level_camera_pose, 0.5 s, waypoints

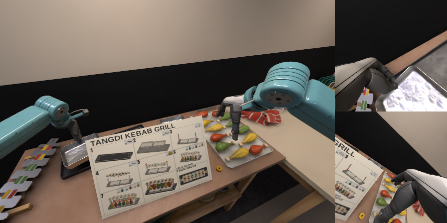R 205 311 348, 0 100 0, -10 0 99, 96, tips 15 -12 123, 21 106 124, 4 106 125. L -409 474 421, 15 97 -21, 59 -26 -77, 0, tips 15 -40 124, 21 -54 125, 4 -53 126. Base. Head -6 36. Camera 572, 0 59 81, 100 0 0
R551578337500600500490500599096t500500500i500500500m500500500 L398619355515597479559474423000t500500500i500500500m500500500 B500500500 E500500

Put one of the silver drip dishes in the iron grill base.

L399631366511597477543474413000t501491497i500506498m500503498
